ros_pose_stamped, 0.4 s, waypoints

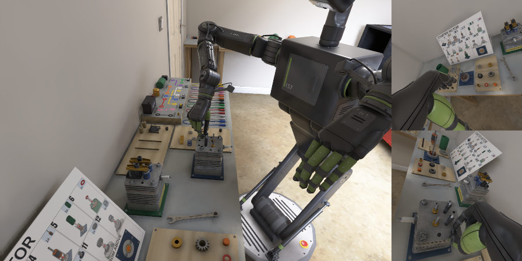R 424 -123 132, -8 15 -98, 87 49 1, 4, tips 15 35 123, 17 63 125, 7 45 63, -11 43 56, -22 42 51. L 405 344 340, 0 0 -100, -100 0 0, 96, tips 15 12 123, 21 -106 124, 4 -106 125, -13 -107 122, -28 -104 102. Base. Camera 780 530 652, -36 -74 -56, -90 43 2
right_pose: {position: {x: 0.4240, y: -0.1230, z: 0.1316}, orientation: {x: -0.504, y: -0.859, z: -0.047, w: 0.073}}
right_gripper: {position: 0.0040}
right_thumb: {thumb_x: 0.0154, thumb_y: 0.0347, thumb_z: 0.1235}
right_index: {index_x: 0.0166, index_y: 0.0629, index_z: 0.1253}
right_middle: {middle_x: 0.0069, middle_y: 0.0446, middle_z: 0.0629}
right_ring: {ring_x: -0.0105, ring_y: 0.0433, ring_z: 0.0556}
right_little: {little_x: -0.0216, little_y: 0.0418, little_z: 0.0506}
left_pose: {position: {x: 0.4048, y: 0.3439, z: 0.3395}, orientation: {x: 0.708, y: -0.707, z: 0.000, w: 0.001}}
left_gripper: {position: 0.0960}
left_thumb: {thumb_x: 0.0150, thumb_y: 0.0120, thumb_z: 0.1231}
left_index: {index_x: 0.0211, index_y: -0.1057, index_z: 0.1242}
left_middle: {middle_x: 0.0040, middle_y: -0.1062, middle_z: 0.1253}
left_ring: {ring_x: -0.0126, ring_y: -0.1069, ring_z: 0.1215}
left_little: {little_x: -0.0282, little_y: -0.1044, little_z: 0.1022}
base: {forward: 0.0000, left: 0.0000, turn_left: 0.000}

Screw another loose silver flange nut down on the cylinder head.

right_pose: {position: {x: 0.4262, y: -0.1239, z: 0.1317}, orientation: {x: -0.347, y: -0.934, z: -0.033, w: 0.082}}
right_gripper: {position: 0.0055}
right_thumb: {thumb_x: 0.0154, thumb_y: 0.0327, thumb_z: 0.1235}
right_index: {index_x: 0.0157, index_y: 0.0629, index_z: 0.1251}
right_middle: {middle_x: 0.0069, middle_y: 0.0435, middle_z: 0.0656}
right_ring: {ring_x: -0.0104, ring_y: 0.0424, ring_z: 0.0584}
right_little: {little_x: -0.0219, little_y: 0.0408, little_z: 0.0523}
left_pose: {position: {x: 0.4051, y: 0.3443, z: 0.3389}, orientation: {x: 0.707, y: -0.707, z: 0.000, w: 0.001}}
base: {forward: 0.0005, left: 0.0001, turn_left: 0.000}
